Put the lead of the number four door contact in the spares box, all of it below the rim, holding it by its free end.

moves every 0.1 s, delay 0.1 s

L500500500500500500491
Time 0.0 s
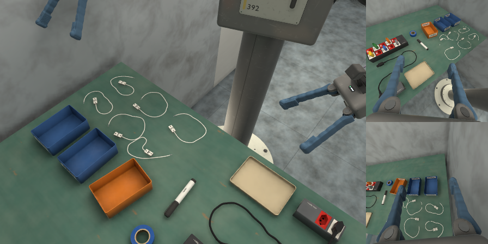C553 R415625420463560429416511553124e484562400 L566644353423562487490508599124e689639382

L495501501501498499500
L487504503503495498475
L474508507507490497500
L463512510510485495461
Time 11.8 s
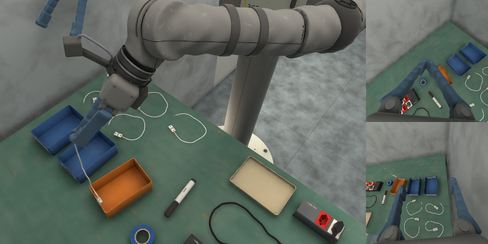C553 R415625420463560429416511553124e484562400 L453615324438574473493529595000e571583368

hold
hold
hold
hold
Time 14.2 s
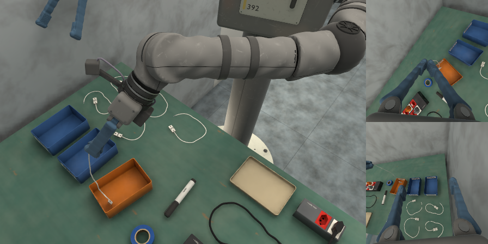C553 R415625420463560429416511553124e484562400 L453635331439573471517549586000e575592363

L510507553484519492500
L510508553484519492500
L511512545484519492500
L512518534484519492500
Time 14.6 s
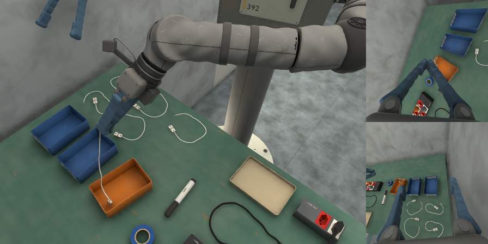C553 R415625420463560429416511553124e484562400 L456637347438573470537560571000e579589361

L513525518484519491500
L514532505484519491500
L515536494484519491500
L516538488484518492500
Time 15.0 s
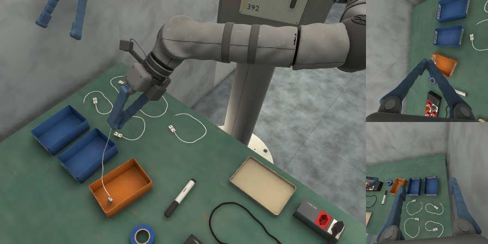C553 R415625420463560429416511553124e484562400 L460644353439573470555567550000e581588360

L515538484483518492500
L515537482483518492500
L513537478483518491500
L510536475484518491500
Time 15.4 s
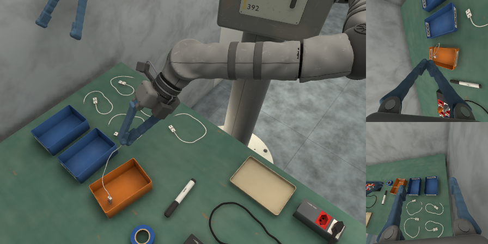C553 R415625420463560429416511553124e484562400 L464656348439573468568568526000e584590357

L505536472484519491500
L500535470483519491500
L495534468483519492500
L490533468483518492500
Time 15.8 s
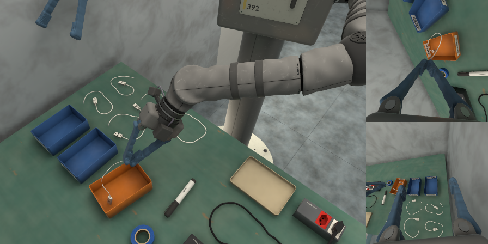C553 R415625420463560429416511553124e484562400 L466667340440573468578563500000e585594357

L483531469483518492500
L478529471483518491500
L472526475483518491500
L470524479483518491500
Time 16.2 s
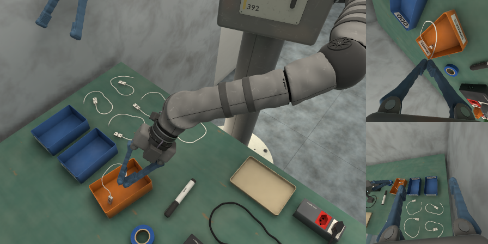C553 R415625420463560429416511553124e485562400 L461677330441573466580553474000e579600360

L468521484483519492500
L469521489484519492500
L474520497484519492500
L480521505484518492500
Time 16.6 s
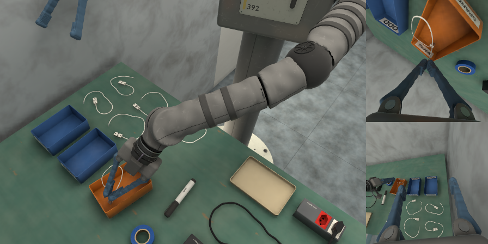C553 R415625420463560429416511553124e485562400 L452684325441573466577539450000e568609368

L488523511485516492500
L494524513487514493500
L498525511
L500525507495505498500
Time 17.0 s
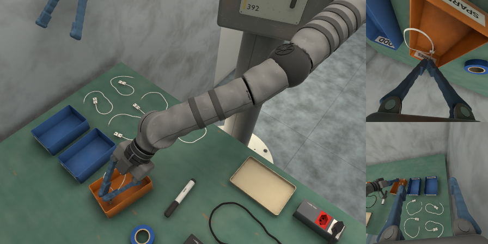C553 R415625420463560429416511553124e485562400 L448691328441573465569524432000e562616376

L500519504
hold
hold
hold
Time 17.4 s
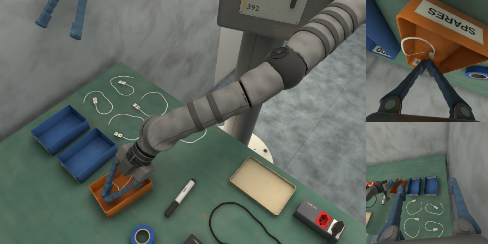C553 R415625420463560429416511553124e484562400 L448696329441572465568522429000e561620378

hold
hold
hold
L500500500500500500515
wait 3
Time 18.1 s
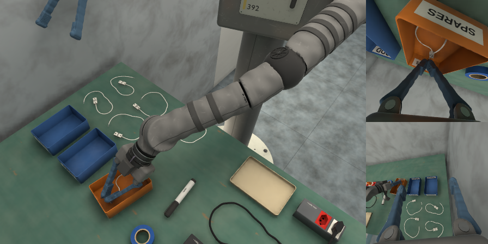C553 R415625420463560429416511553124e484562400 L448696329441572465568521429000e561620378

hold
hold
L501499500
L503493501
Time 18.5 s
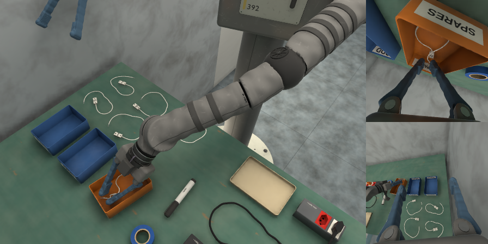C553 R415625420463560429416511553124e484562400 L448696329441572465568521429015e561620378

L505484502e511484483
L509473504
L511466507500500500508
L515460509501500498500
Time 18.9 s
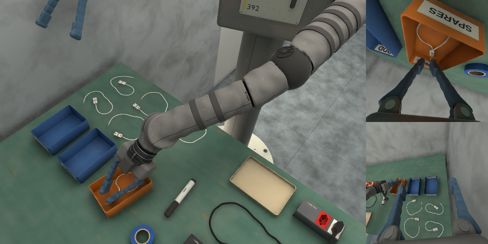C553 R415625420463560429416511553124e484562400 L449694330441572465568521429015e563616374

L518458511502500497530
L523454513504500494500
L528451516505501491529
L530449518506501489500
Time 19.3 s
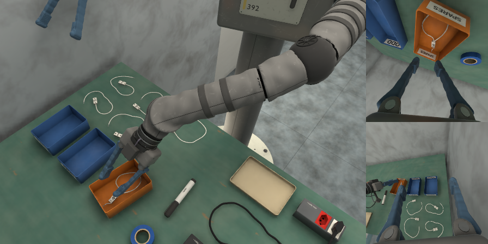C553 R415625420463560429416511553124e484562400 L454680333442574465568521430045e569603367

L531450519507501488514
L528457518507500489500
L522465515506500490500
L515478510
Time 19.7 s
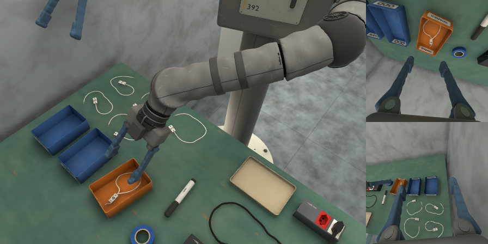C553 R415625420463560429416511553124e484562400 L463665338450582470570517431075e575587364

L508488506
hold
L501498501
hold
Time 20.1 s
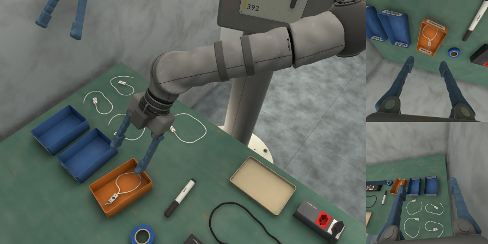C553 R415625420463560429416511553124e484562400 L467660341455585473571516431075e576582364

hold
hold
hold
hold
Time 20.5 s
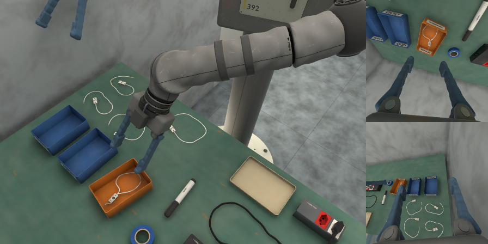C553 R415625420463560429416511553124e484562400 L467659341455585473571516431075e576582364

hold
hold
hold
hold
